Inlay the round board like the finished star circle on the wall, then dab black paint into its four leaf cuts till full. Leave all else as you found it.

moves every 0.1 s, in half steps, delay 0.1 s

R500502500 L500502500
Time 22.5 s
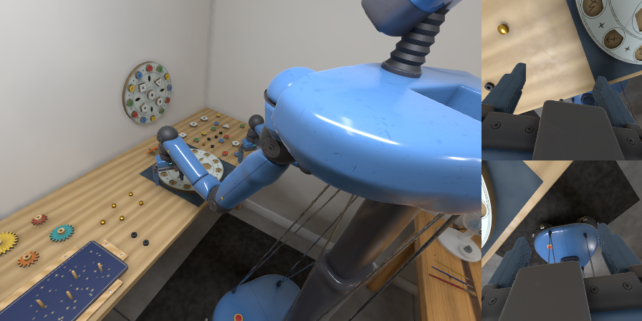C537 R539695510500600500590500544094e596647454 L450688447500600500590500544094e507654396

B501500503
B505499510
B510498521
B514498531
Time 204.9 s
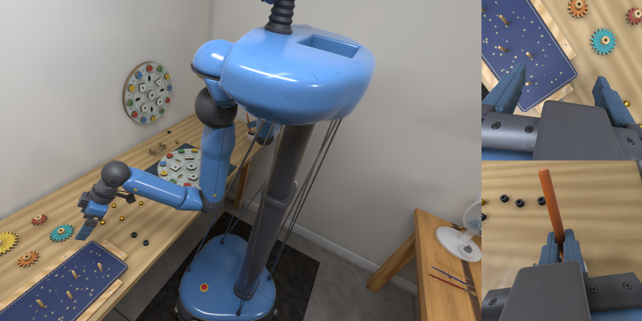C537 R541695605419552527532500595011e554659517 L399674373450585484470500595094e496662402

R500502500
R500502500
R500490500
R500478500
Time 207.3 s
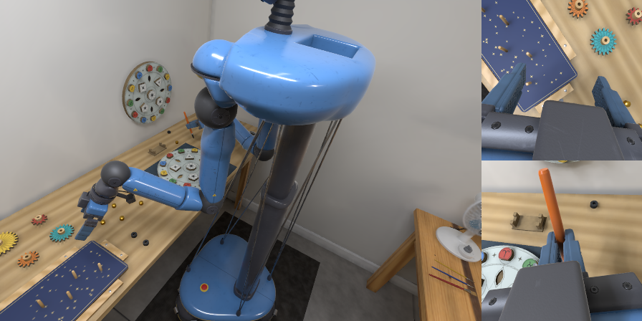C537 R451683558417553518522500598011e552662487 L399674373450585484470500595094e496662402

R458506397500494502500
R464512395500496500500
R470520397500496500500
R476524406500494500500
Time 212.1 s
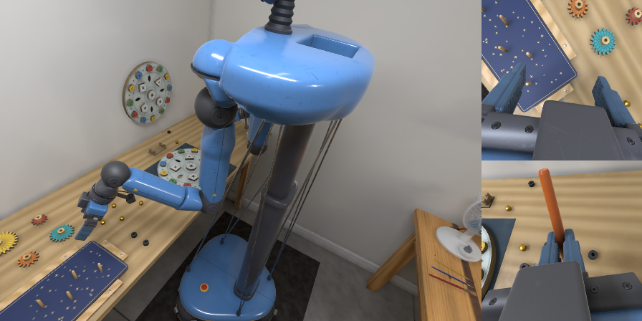C537 R501683593418551524528500596011e544662498 L399674373450585484470500595094e496662402

R643510546498504498500
R635510542498504498500
R611510532498504498500
R584510523500504498500
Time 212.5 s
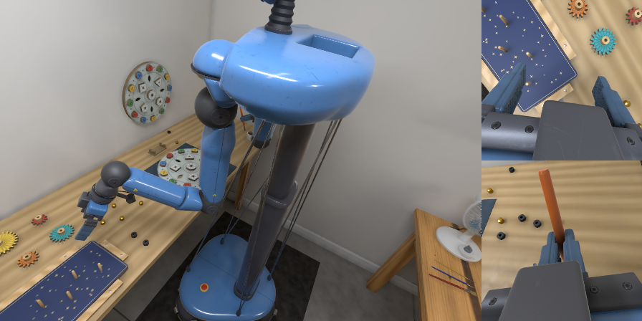C537 R532684602418552526531500595011e550661511 L399674373450585484470500595094e496662402

R550510515
R524508506
hold
hold
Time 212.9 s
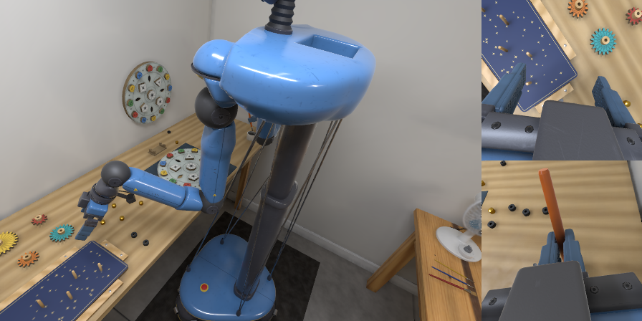C537 R542685605419552527532500595011e554660517 L399674373450585484470500595094e496662402

hold
hold
R500514500
R500528500
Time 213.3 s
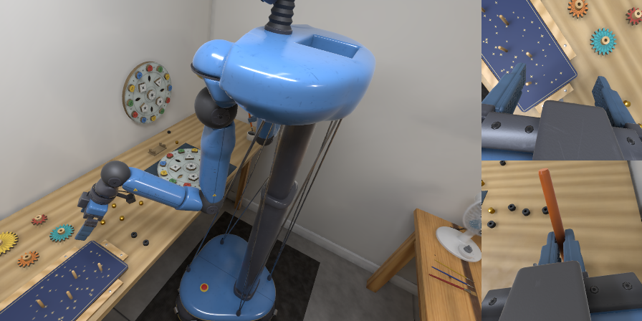C537 R541685605419552527532500595011e554660517 L399674373450585484470500595094e496662402

R500540500
R500546500
R500538500
R500524500
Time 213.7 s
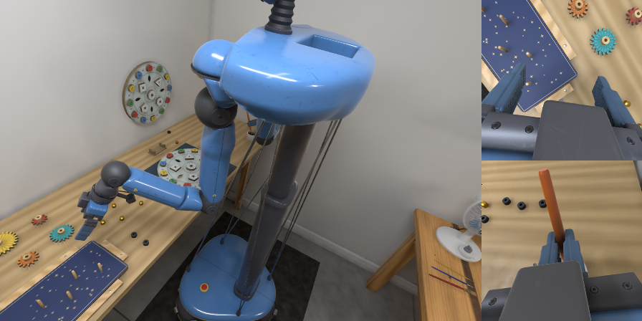C537 R541693605419552527532500595011e554660517 L399674373450585484470500595094e496662402

R500512500
hold
hold
hold
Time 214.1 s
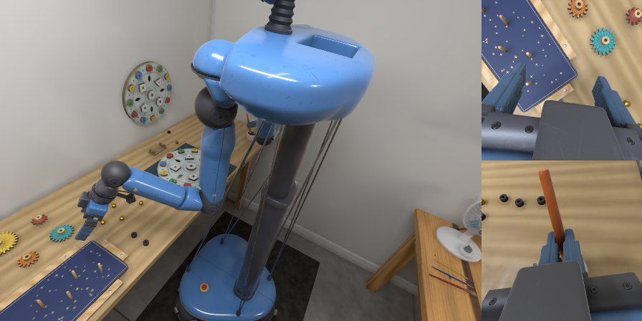C537 R541696605419552527532500595011e554659517 L399674373450585484470500595094e496662402

R502492500
R502478500
R498462498
R494454494500498500500
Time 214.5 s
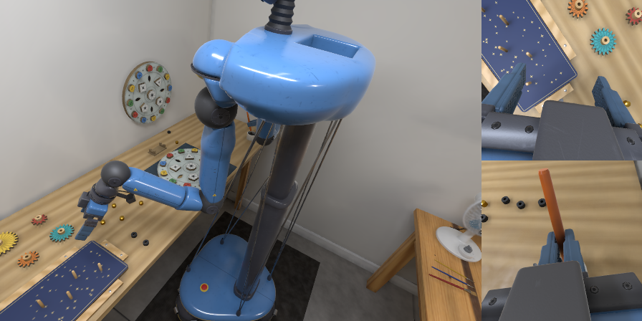C537 R541692605419552527532500595011e554660517 L399674373450585484470500595094e496662402

R480458484500492498500
R462468471500486494500
R437484451500478490500
R415498433498472486500
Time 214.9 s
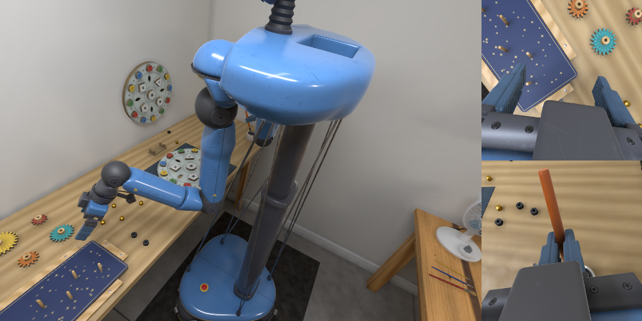C537 R535684600420556522525499597011e553660515 L399674373450585484470500595094e496662402

R401504418498464486500
R398504408500460486500
R400504404500458490500
R404502400498456492500
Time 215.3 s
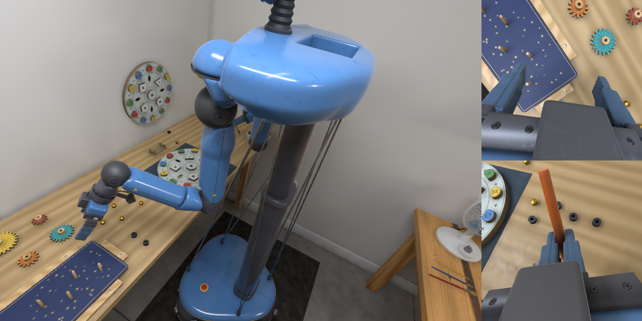C537 R516684584423564503502498600011e546662506 L399674373450585484470500595094e496662402

R408502398496456496500
R414502397494456498500
R420502393494456502500
R426502391494456506500
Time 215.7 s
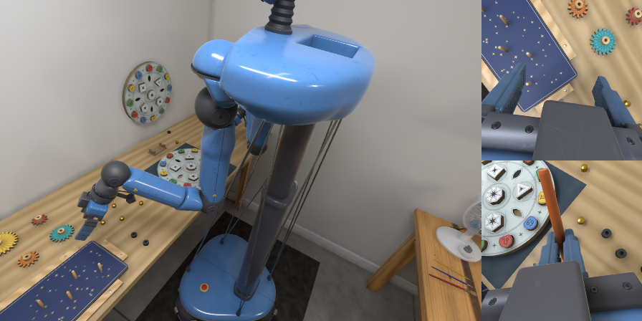C537 R494684559431567474465501594011e544662498 L399674373450585484470500595094e496662402

R432504387492456508500
R436506385492458510500
R442514387492460514500
R448520395490464516500
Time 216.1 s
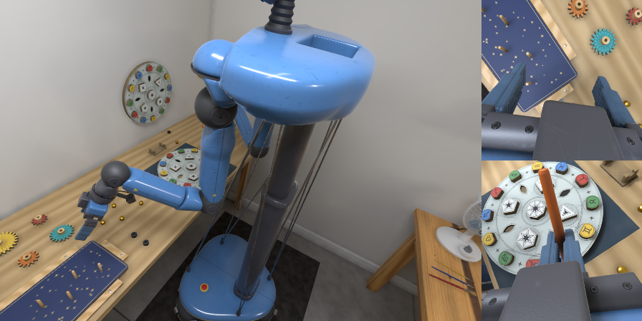C537 R479685534440561449437502578011e546662493 L399674373450585484470500595094e496662402

R459522415490472514500
R471522435492480510500
R483518462496488506500
R490514484498494504500
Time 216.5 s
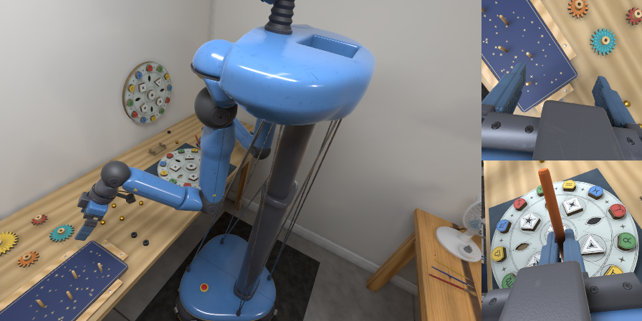C537 R471689517446553434423501564011e548662490 L399674373450585484470500595094e496662402

R496508496
hold
R500502500
hold
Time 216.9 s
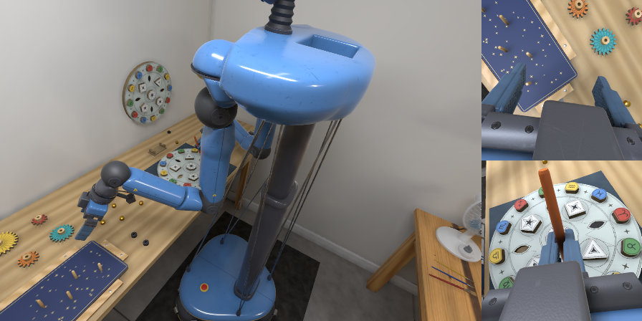C537 R470690516447552433422500563011e548662491 L399674373450585484470500595094e496662402

R500504500
R500514500
R500524500
R500524500
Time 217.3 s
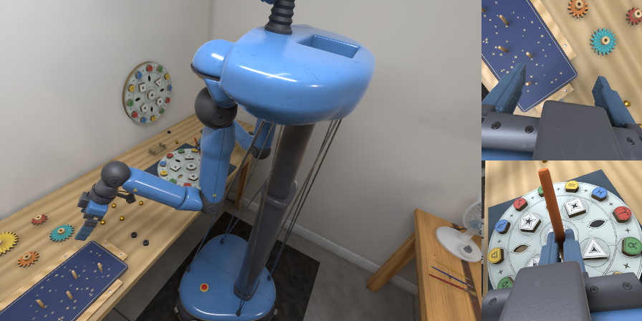C537 R470691516447552433422500563011e548662491 L399674373450585484470500595094e496662402

R500520500
R500514500
hold
hold
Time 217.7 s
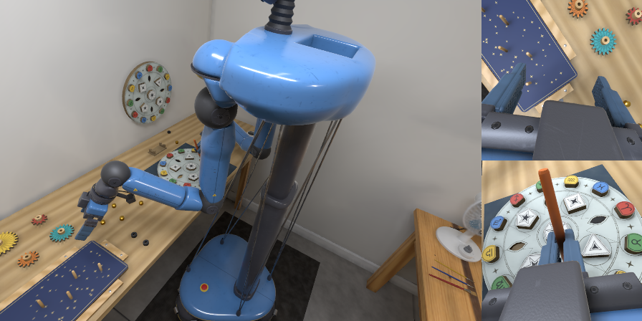C537 R470695516447552433422500563011e548662491 L399674373450585484470500595094e496662402

hold
hold
hold
hold
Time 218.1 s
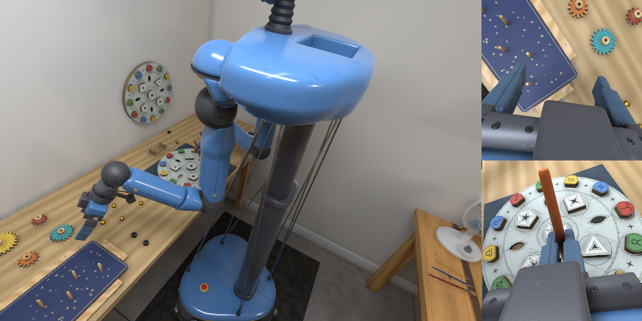C537 R470695516447552433422500563011e548662491 L399674373450585484470500595094e496662402

hold
hold
R500500500
R502490500
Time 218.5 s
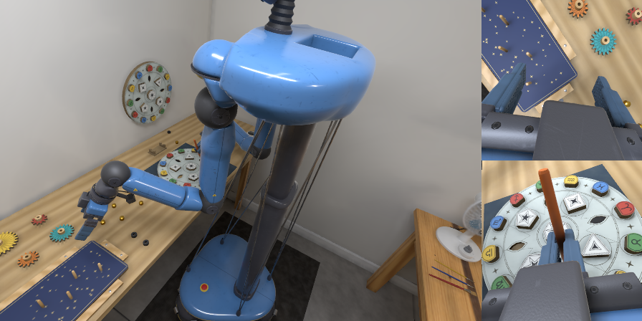C537 R470695516447552433422500563011e548662491 L399674373450585484470500595094e496662402

R502480502
R506468510502502498500
R510458522502508496500
R519460544504514494500
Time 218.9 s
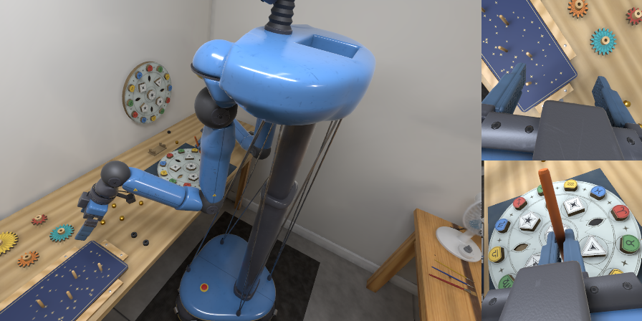C537 R470690517446553434423500563011e548662490 L399674373450585484470500595094e496662402

R529470565506520492500
R541484585506528488500
R550498601506534486500
R556506607508538488500
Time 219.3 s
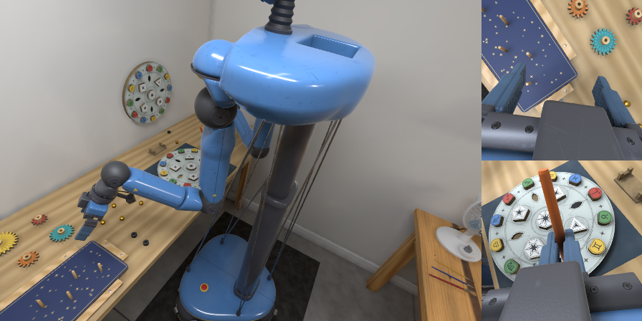C537 R478683533439560448436502577011e546662492 L399674373450585484470500595094e496662402

R560506607508538490500
R564506607506540494500
R568506605506542496500
R574506601506542498500
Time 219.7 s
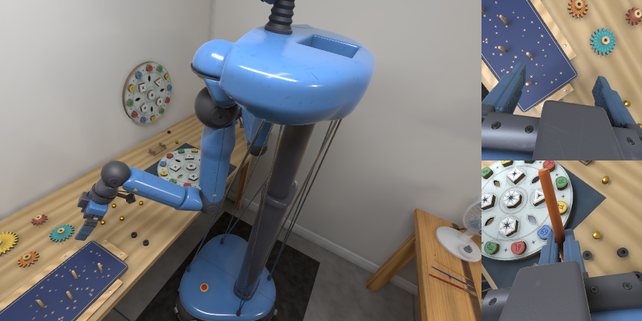C537 R490683554432565467458502591011e544662496 L399674373450585484470500595094e496662402

R580504599504540500500
R586504597504540502500
R590504596504542506500
R594504594502542510500
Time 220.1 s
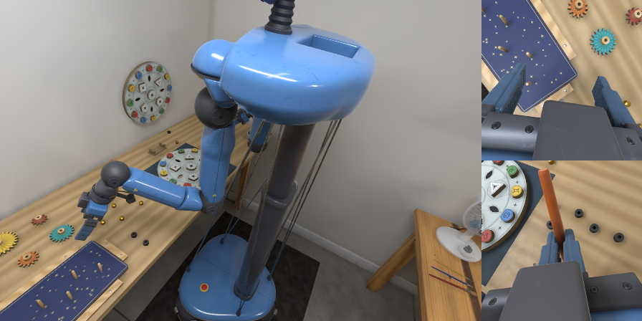C537 R508684575425566491487499599011e545662503 L399674373450585484470500595094e496662402

R596504590502540512500
R597506584500536512500
R591506576500532514500
R573506559502526512500
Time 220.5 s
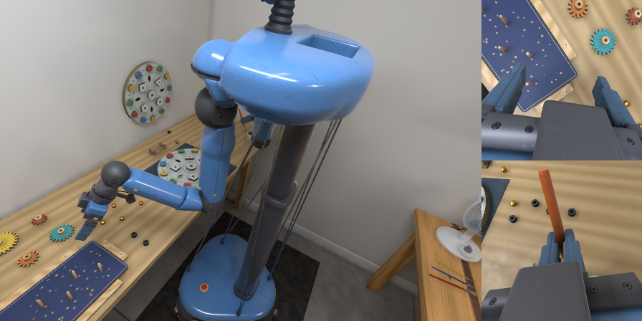C537 R531684597420557516519499598011e550661511 L399674373450585484470500595094e496662402

R553508543500520508500
R532508527500512506500
R514504512
R504504504500502500500
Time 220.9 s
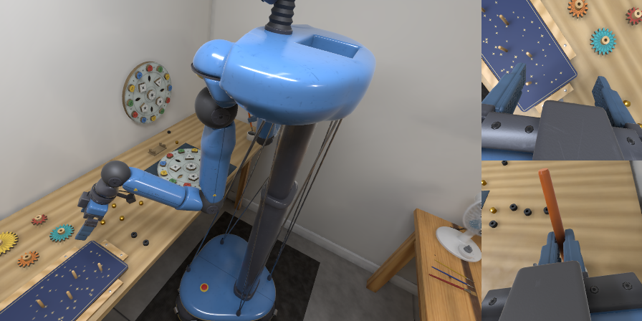C537 R541685605419552526531500595011e554660517 L399674373450585484470500595094e496662402

R500504500500502500500
hold
hold
R500514500
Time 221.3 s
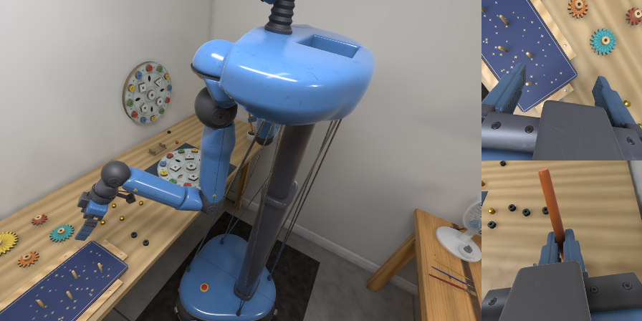C537 R541685605419552527532500595011e554660517 L399674373450585484470500595094e496662402

R500528500
R500538500
R500544500
R502538500
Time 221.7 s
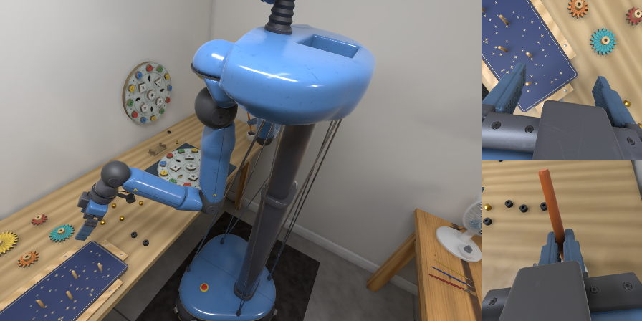C537 R541691605419552527532500595011e554660517 L399674373450585484470500595094e496662402

R502526500
R500514500
hold
hold
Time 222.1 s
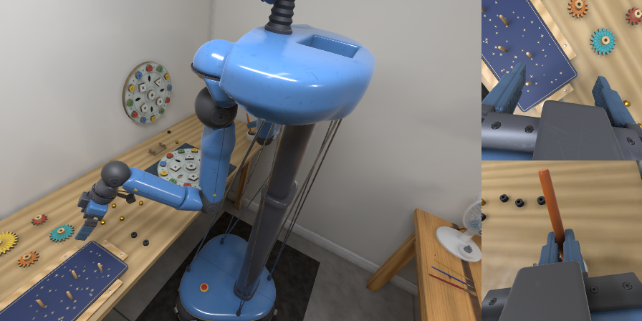C537 R541696605419552527532500595011e554659517 L399674373450585484470500595094e496662402

R500500500
R500490500
R500476500
R498462498
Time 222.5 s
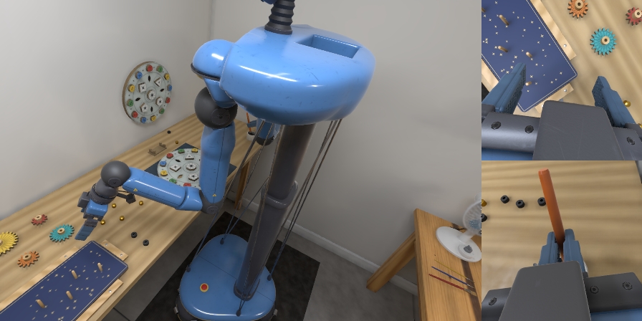C537 R541695605419552527532500595011e554660517 L399674373450585484470500595094e496662402

R492454496500498500500
R474456490500494496500
R452466483500490494500
R420484473500482490500
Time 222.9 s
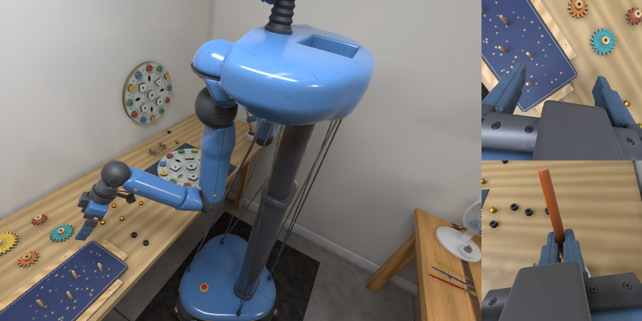C537 R537684603420554525530499596011e553660516 L399674373450585484470500595094e496662402

R395498460500476486500
R381504452502472486500
R375504446500470486500
R379504440500468488500
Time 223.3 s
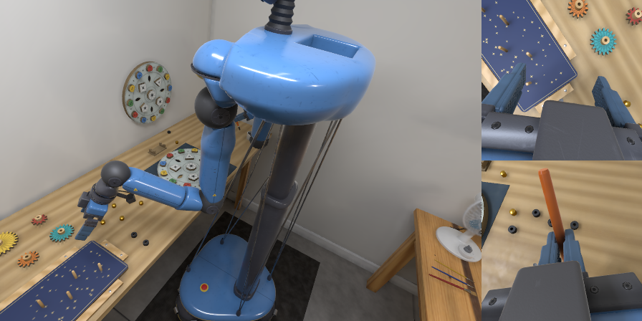C537 R514683594423562511511497599011e547661511 L399674373450585484470500595094e496662402

R385504436500468490500
R395504430498466490500
R405502426498466492500
R417502421498466494500
